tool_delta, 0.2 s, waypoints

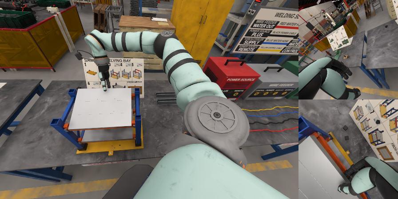R -180 370 381, 22 53 -82, -6 85 53, 12, tips 13 25 106, 19 49 107, 3 48 106. L -566 281 -128, 7 99 9, 74 1 -68, 34, tips 13 -16 104, 18 -62 105, 3 -63 105. Base. Head -49 45. Camera 1398, 5 74 67, 100 -7 0

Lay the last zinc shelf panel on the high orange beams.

R500511502516500498512t500493499i500510499m501508498 L500500500500500499499t500500500m500500500 B500500500 E502500
